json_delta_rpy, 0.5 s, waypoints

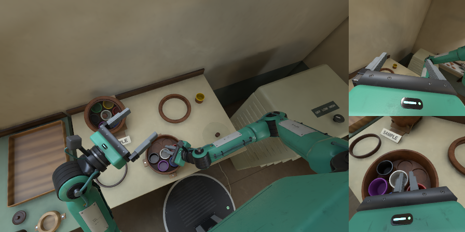R 439 39 56, 64 47 -61, 61 -79 3, 14. L 468 109 443, 29 -96 -7, -95 -29 13, 110. Camera 279 116 871, 34 -23 -91, -50 -86 3

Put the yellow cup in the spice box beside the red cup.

{"right": {"position": {"x": 1.9, "y": -3.2, "z": 14.5}, "rotation": {"roll": 0.1, "pitch": 0.0, "yaw": 0.0}, "grip": 0.12}, "left": {"position": {"x": 0.1, "y": 0.0, "z": -0.1}, "rotation": {"roll": 0.0, "pitch": -0.1, "yaw": 0.0}}}
